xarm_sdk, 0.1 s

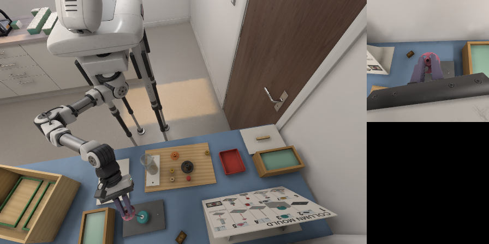R 886 83 262, 71 17 -69, 23 -97 0, 14. Base. Camera 984 314 932, -55 3 -83, 15 99 -5
arm.set_servo_cartesian([886.1, 83.0, 261.8, -179.9, -46.5, 13.4])
arm.set_gripper_position(110)
base.move(0.0, 0.0, 0.0)

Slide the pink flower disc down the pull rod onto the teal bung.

arm.set_servo_cartesian([886.1, 83.0, 252.8, -179.9, -46.5, 13.4])
arm.set_gripper_position(0)
base.move(0.1, 0.0, 0.0)
